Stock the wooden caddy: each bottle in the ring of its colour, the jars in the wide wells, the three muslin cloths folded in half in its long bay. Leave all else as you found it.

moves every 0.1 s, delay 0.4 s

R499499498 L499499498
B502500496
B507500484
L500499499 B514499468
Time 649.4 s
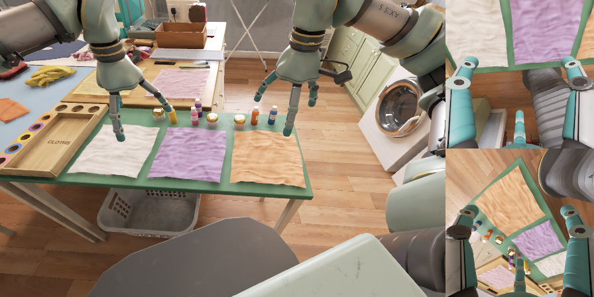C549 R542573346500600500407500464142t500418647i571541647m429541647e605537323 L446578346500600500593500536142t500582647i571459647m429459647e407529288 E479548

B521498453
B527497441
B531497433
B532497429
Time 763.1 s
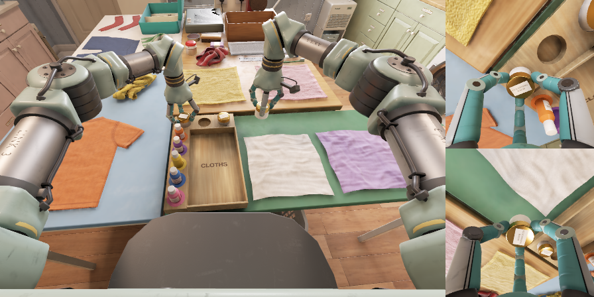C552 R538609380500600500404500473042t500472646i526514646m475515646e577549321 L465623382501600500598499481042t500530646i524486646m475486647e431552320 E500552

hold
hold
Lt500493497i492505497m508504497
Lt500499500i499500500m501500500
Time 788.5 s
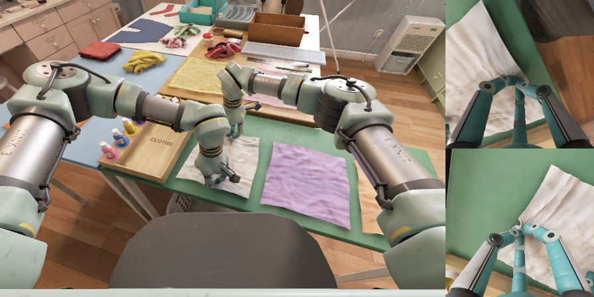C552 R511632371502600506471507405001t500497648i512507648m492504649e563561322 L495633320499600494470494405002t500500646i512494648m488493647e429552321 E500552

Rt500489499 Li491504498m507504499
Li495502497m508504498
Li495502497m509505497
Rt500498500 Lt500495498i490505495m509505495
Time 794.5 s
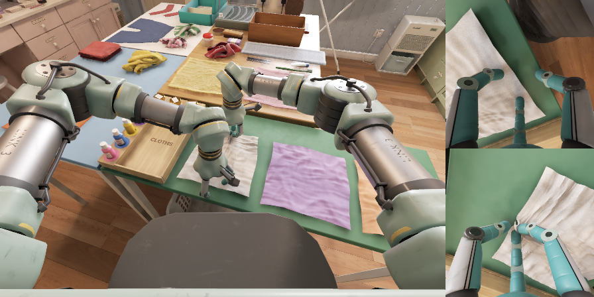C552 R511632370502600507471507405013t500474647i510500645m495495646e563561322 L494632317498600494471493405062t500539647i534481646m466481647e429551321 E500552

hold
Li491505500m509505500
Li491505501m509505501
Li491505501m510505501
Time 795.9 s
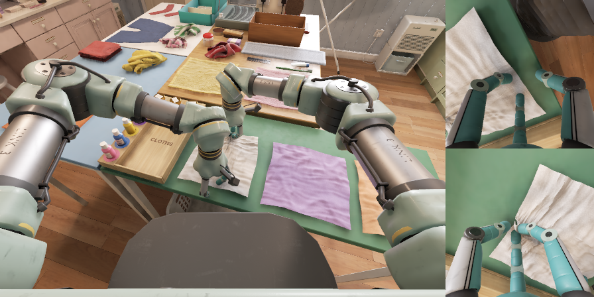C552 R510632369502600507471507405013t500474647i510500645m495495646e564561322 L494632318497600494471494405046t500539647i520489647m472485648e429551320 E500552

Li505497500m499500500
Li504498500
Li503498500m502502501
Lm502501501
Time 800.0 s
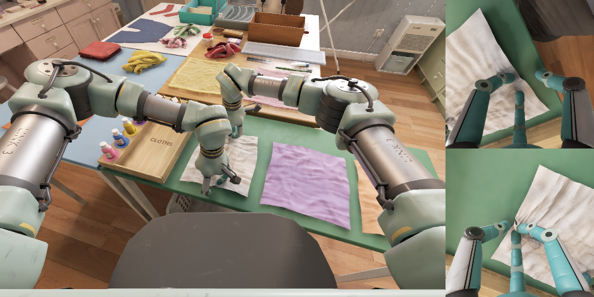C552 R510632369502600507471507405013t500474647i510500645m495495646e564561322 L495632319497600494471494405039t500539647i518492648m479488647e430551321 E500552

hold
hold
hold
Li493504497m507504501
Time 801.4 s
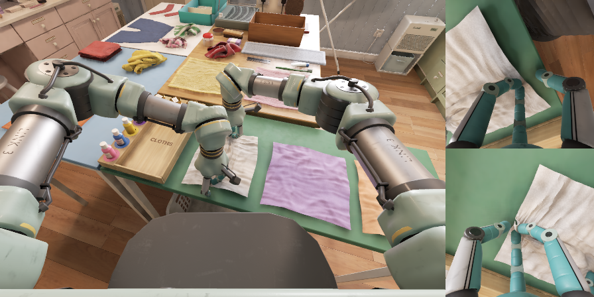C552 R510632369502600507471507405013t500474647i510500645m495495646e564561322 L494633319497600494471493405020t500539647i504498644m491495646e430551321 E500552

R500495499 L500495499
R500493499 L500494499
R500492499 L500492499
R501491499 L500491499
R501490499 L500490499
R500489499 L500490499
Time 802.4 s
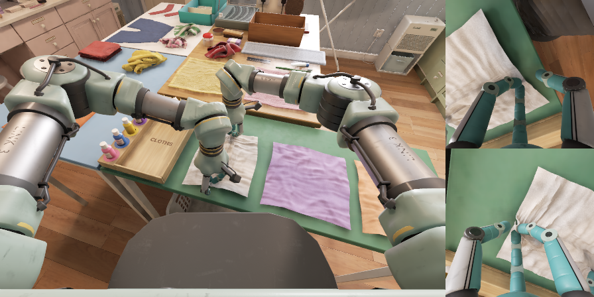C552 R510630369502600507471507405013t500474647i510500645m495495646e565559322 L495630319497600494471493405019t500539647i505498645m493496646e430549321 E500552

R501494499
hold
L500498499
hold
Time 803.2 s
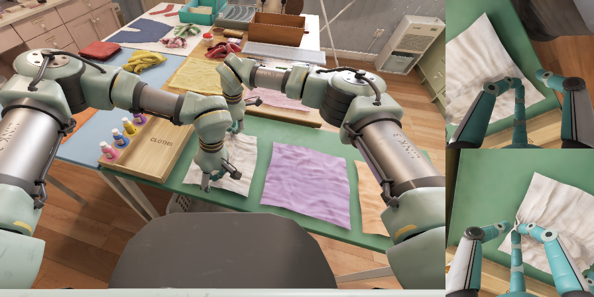C552 R510626369502600507471507405013t500474647i510500645m495495646e565557322 L495626319497600494471493405019t500539647i505498645m493496646e430547321 E500552

L502503497m491494500
L502503497
L503503497500500499500
L502503496
L502503496
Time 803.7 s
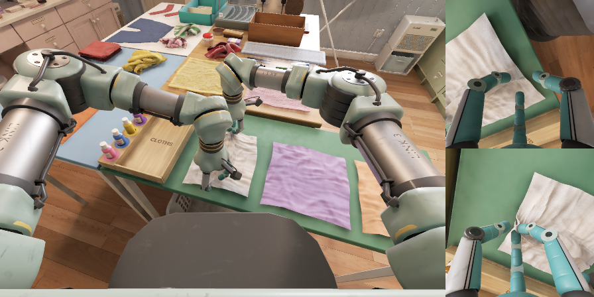C552 R510626369502600507471507405013t500474647i510500645m495495646e565557322 L495627319497600494471493405045t500533647i525486647m475485647e430547321 E500552

L502503496
L502503497
L502502497
L501502498
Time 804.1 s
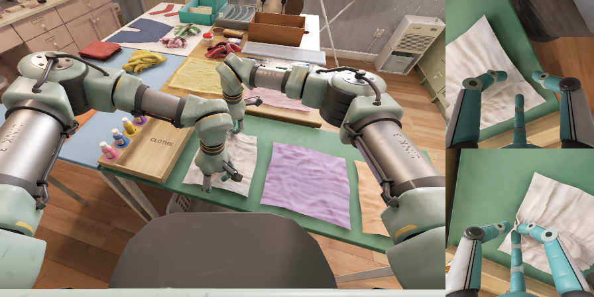C552 R510626369502600507471507405013t500474647i510500645m495495646e565557322 L495628318497600494471493405050t500533647i528484647m472483647e430548321 E500552

L501503498
L500504499
L500505499
L500505499
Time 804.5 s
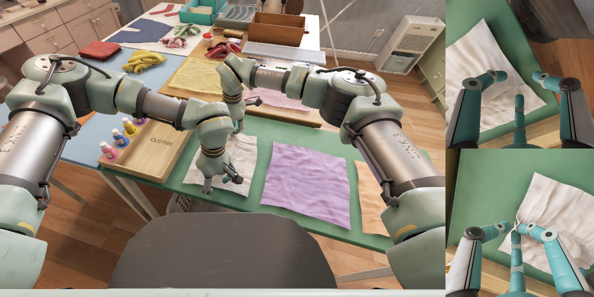C552 R510626369502600507471507405013t500474647i510500645m495495646e565557322 L496629317498600494471494405050t500533647i528484647m472483647e431549321 E500552

L500504499
L500503499
L500502499
hold
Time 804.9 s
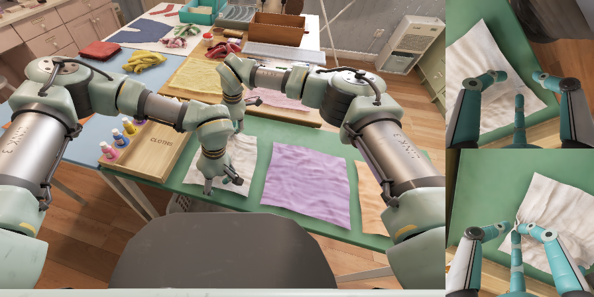C552 R510626369502600507471507405013t500474647i510500645m495495646e565557322 L496631317498600494471494405050t500533647i528484647m472483647e431550321 E500552

hold
L500500499
hold
hold
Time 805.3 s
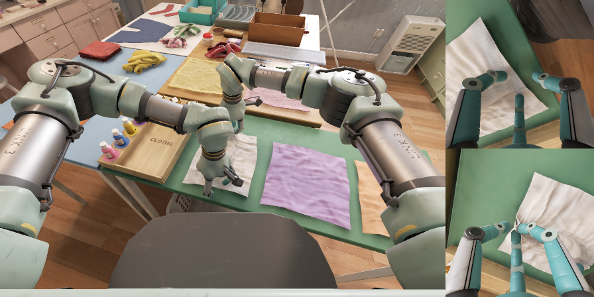C552 R510626369502600507471507405013t500474647i510500645m495495646e565557322 L496632317498600494471494405050t500533647i528484647m472483647e431551321 E500552

L500500500499500500500t500494500i496503500m505503500
hold
L501500501t500494500
L501500500t500494500i495502500m506503500
L502500500t500495500i495502500
L502500500t500494500m502500499
L502500500t500494500i495503500
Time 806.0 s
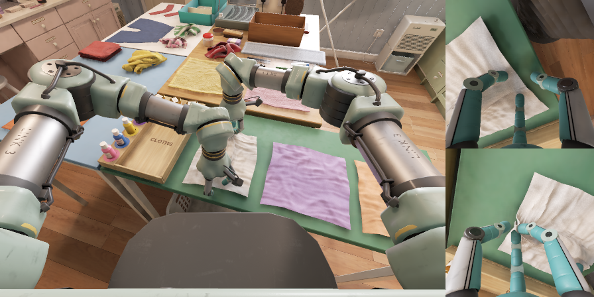C552 R510626369502600507471507405013t500474647i510500645m495495646e565557322 L496632318498600494471493405045t500529647i527485647m472485647e431551321 E500552

L501500501t500495500i496503500
L501500501t500494500i496503500m501499500
L500500501t500495500i495503500
L500500501t500495500i495502500
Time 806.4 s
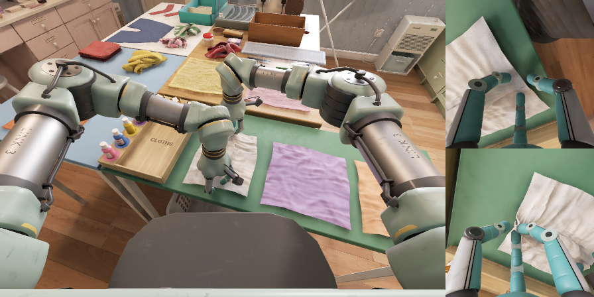C552 R511626369502600507471507405013t500474647i510500645m495495646e565557322 L496632318497600494471493405035t500522647i521488647m474487647e432551321 E500552

Lt500494500i494502500
L500501501t500494500i493502499
L500501501t500494500i493502499
L500501501t500494500i493502499
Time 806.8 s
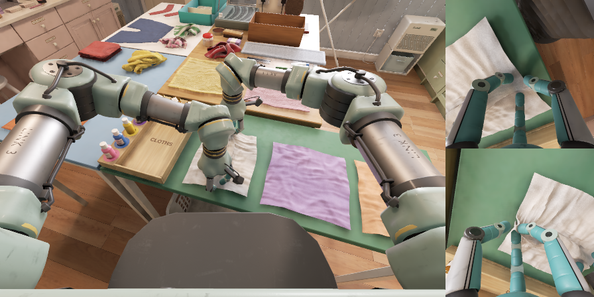C552 R510626369502600507471507405013t500474647i510500645m495495646e565557322 L497633319498600493471493405027t500515647i519491647m475486646e432551321 E500552

L500501501t500494499i494502499
Lt500494499i494502499
Lt500495500i494502500
hold
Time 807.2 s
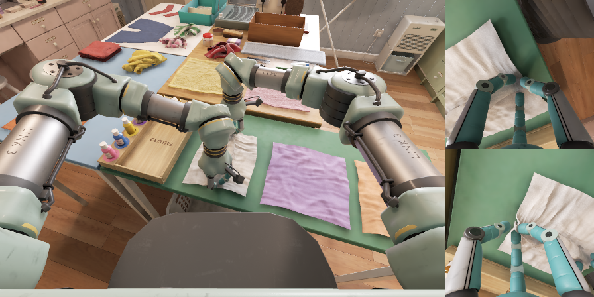C552 R510626369502600507471507405013t500474647i510500645m495495646e565557323 L497633319498600493471493405019t500508647i515493647m475487646e432551321 E500552

L499501500t500496497i493503496m507502498
Lt500485490i480510487m520511491
Lt500476483i470516476m530517483
Lt500476482i467518472m527516482
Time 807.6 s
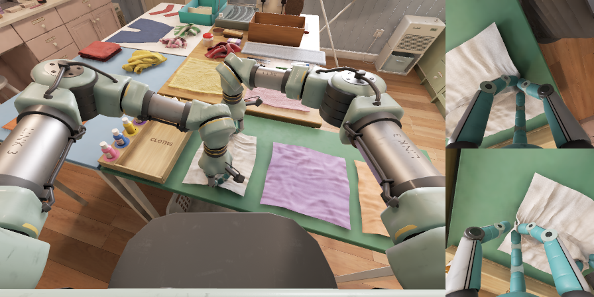C552 R510626369502600507471507405013t500474647i510500645m495495646e565557323 L497633320498600493471493405012t500502647i511495647m475487646e432551321 E500552

Lm518510488
Lt500479484
hold
hold
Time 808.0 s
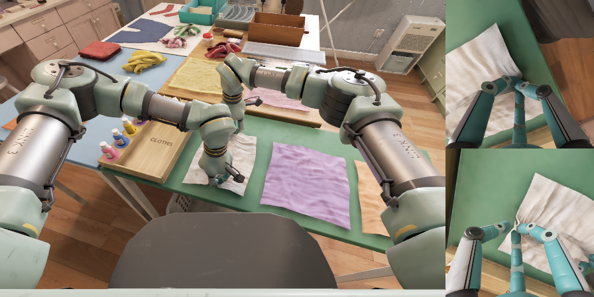C552 R510626369502600507471507405013t500474647i510500645m495495646e565557323 L497633320498600493471493405000t500497644i510496647m490495640e432552321 E500552

L499499499
L499498499
L499496499
L499494500
L500492499
L500491499
L500490499
L500490499
L500490499
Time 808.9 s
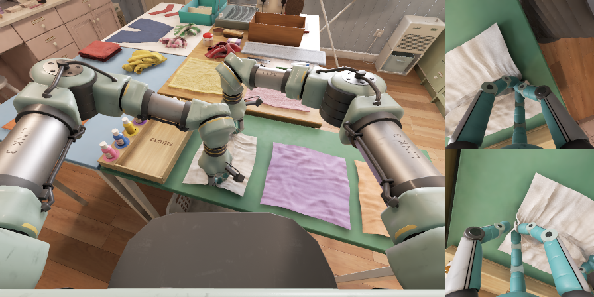C552 R510626369502600507471507405013t500474647i510500645m495495646e565557322 L497632320498600493471493405001t500496644i509495646m490495640e432551321 E500552

L500490499t500483486
L500491499
L500492499t500486487i470516476m515508490
Lt500491492i478512484m508504496
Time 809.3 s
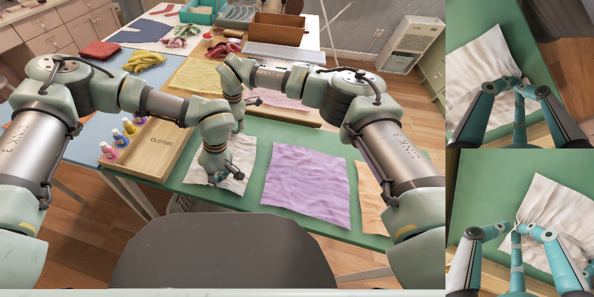C552 R510626369502600507471507405013t500474647i510500645m495495646e565557322 L497629320498600493471493405001t500496644i509495646m490495640e432549321 E500552

Lt500497496i485507491m500499500
Lt500508503i499499501m492493507
Li498499501m493494506
Lt500506502
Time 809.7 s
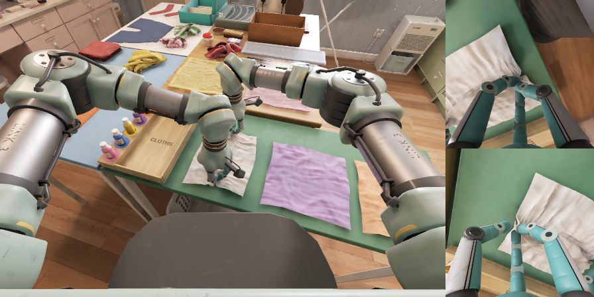C552 R510626369502600507471507405013t500474647i510500645m495495646e565557322 L497627320498600493471493405000t500497643i509496646m490496640e432547321 E500552

Li495500500m500500502
Lt500511500i505496499m503501500
L500498499t500517500i513492499m496497500
L500498500t500522500i520488499m488493500
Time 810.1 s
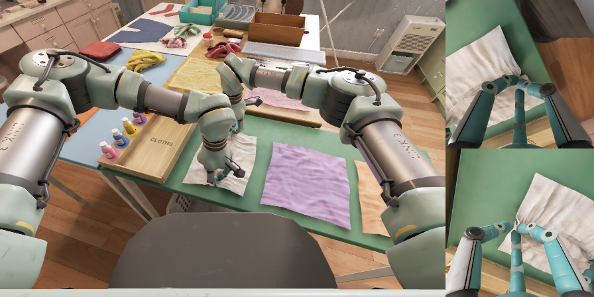C552 R510626369502600507471507405013t500474647i510500645m495495646e565557322 L497627320498600493471493405007t500504646i511496648m484491646e432547321 E500552

L500497501t500521500i518489500m486492500
L500497502
L500496502i505497500
L500496502t500502500
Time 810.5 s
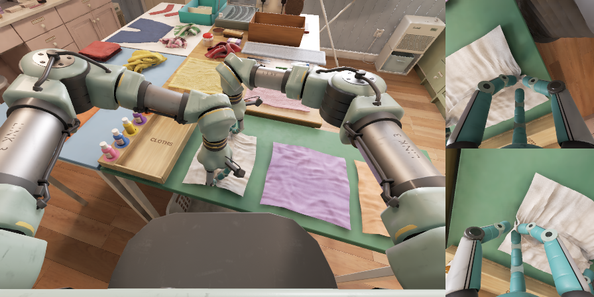C552 R510626369502600507471507405013t500474647i510500645m495495646e565557322 L497627320498600493471493405021t500518646i516491647m483490646e432547321 E500552

L500497502
hold
L500498500t500499501i499501499
hold
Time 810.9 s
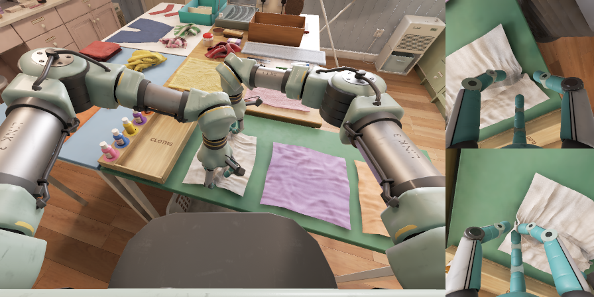C552 R510626369502600507471507405013t500474647i510500645m495495646e565557322 L497626321498600493471493405053t500535646i530482647m471483647e432546321 E500552

hold
hold
hold
hold
hold
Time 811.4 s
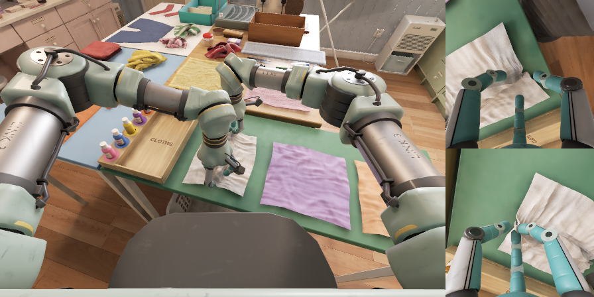C552 R510626369502600507471507405013t500474647i510500645m495495646e565557322 L497625321498600493471493405052t500534647i529483646m470483647e432546321 E500552

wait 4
L500501500501500499500
L500503501502500499500
L500507502504500499500
L500509502505500498500
L500510503506500498500
L499510502506500498500
L499508502
L499506501503500499500
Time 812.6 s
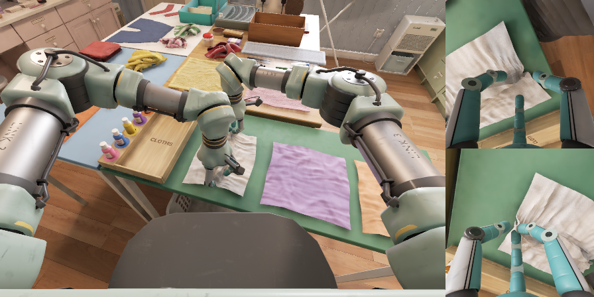C552 R510626369502600507471507405013t500474647i510500645m495495646e565557322 L497626322499600495471495405052t500534647i529483646m470483647e431547321 E500552

L500505500502500500500
L500505500
L501504499
L501504499
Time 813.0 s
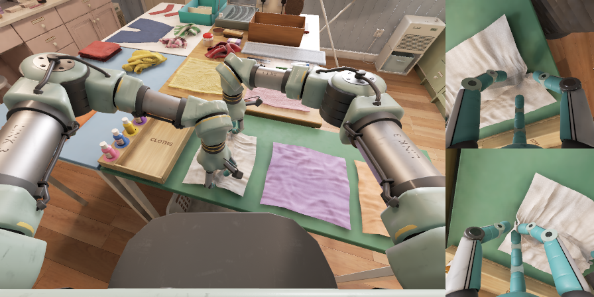C552 R510626369502600507471507405013t500474647i510500645m495495646e565557322 L497630323500600501471501404052t500534647i529483646m470483647e430549321 E500552

hold
L500502499
hold
hold
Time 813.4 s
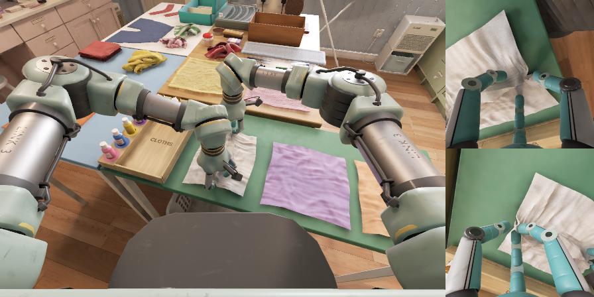C552 R510626369502600507471507405013t500474647i510500645m495495646e565557322 L497632324500600502471502404052t500534647i529483646m470483647e430550321 E500552

Li491505500m508505500
Li492505501m508505501
Li492505501m508505501
Li493504500m508505500
hold
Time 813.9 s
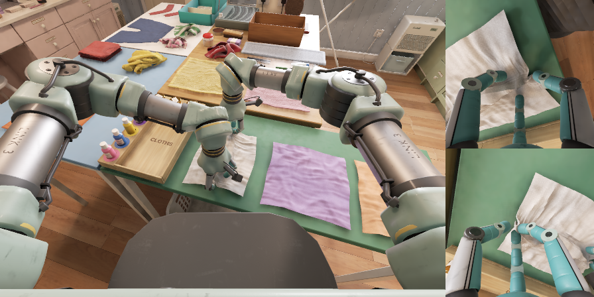C552 R510626369502600507471507405013t500474647i510500645m495495646e565557322 L497633324500600502471502404052t500534647i529483646m470483647e431550321 E500552

hold
hold
hold
hold
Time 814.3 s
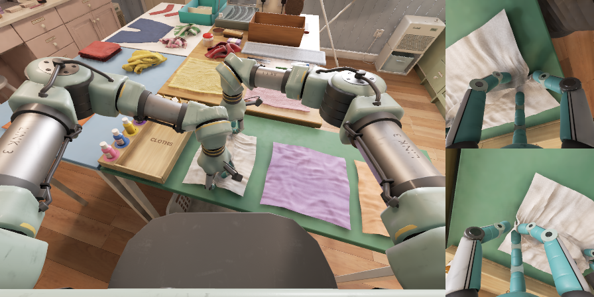C552 R510626369502600507471507405013t500474647i510500645m495495646e565557322 L497633324500600503471503404041t500534647i521488648m476487648e431550321 E500552

L501500499
L501499499
R500499499
L501499499
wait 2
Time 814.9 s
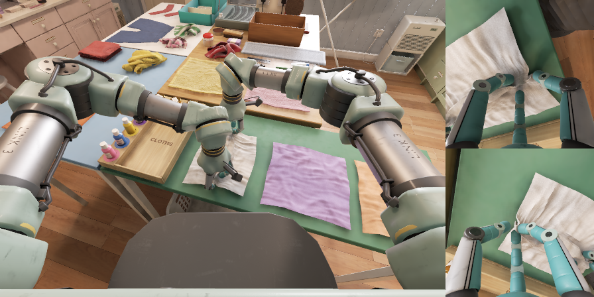C552 R510626369502600507471507405013t500474647i510500645m495495646e565557322 L497633324500600503471503404036t500534647i517490647m479488648e431550321 E500552

Li492504500m508504499
Li491505499m510505499
Li491505498m510505498
Li491506497m509505497
hold
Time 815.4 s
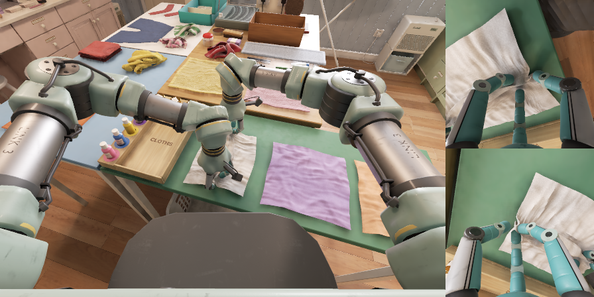C552 R510626369502600507471507405013t500474647i510500645m495495646e565557322 L497633324500600503471503404033t500534647i517490647m482490647e431550321 E500552

Li495503498m505503498
L500499499
hold
hold
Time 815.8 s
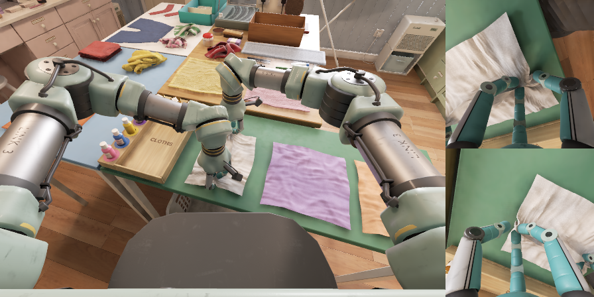C552 R510626369502600507471507405013t500474647i510500645m495495646e565557322 L497633324501600503471503404019t500534647i508496646m492495646e431550321 E500552

L500498499
L500496499
L500493499
L500491499499500500500
L500490499
L500489499e498499500
L500489499499500500500
L500489499
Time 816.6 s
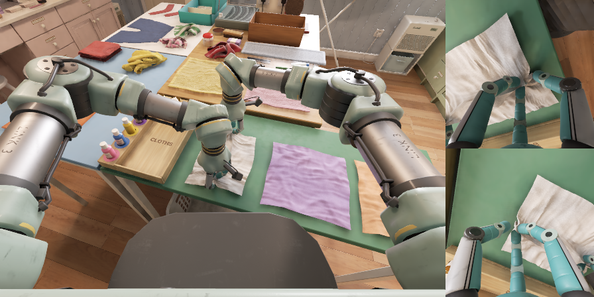C552 R510626369502600507471507405013t500474647i510500645m495495646e565557322 L497632324500600502471502404018t500534647i508497646m492497646e431550321 E500552

L500489498
L500489499499500500500
R500497498 L500489498
R500495498 L500489498
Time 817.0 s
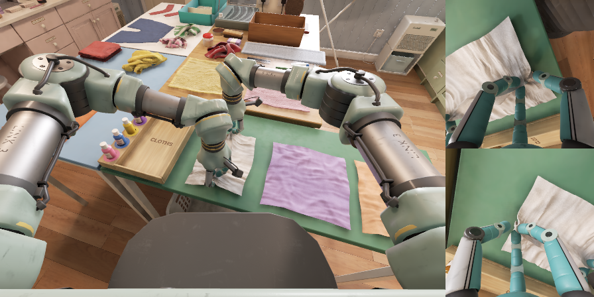C552 R510626369502600507471507405013t500474647i510500645m495495646e565557322 L497629324500600501471501404018t500534647i508497646m492497646e430549321 E500552

R500492499499500501500 L500489498
R501489499 L500489498
R501488500 L499489498
R501487499499500500500 L500489498
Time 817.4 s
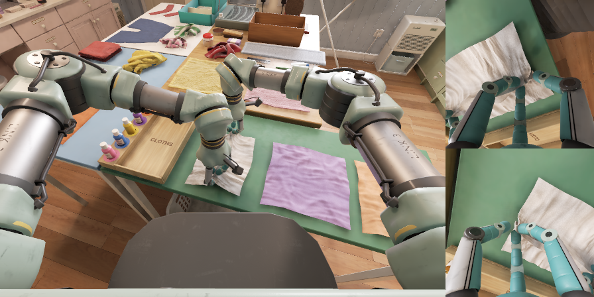C552 R510626369502600507471507405013t500474647i510500645m495495646e565557322 L497626324501600500471500404018t500534647i508497646m492497646e430547321 E500552

R500488499498500500500 L500489498
R500487499 L500489499
R500488500 L500490499
R501489500499500501500 L500491499
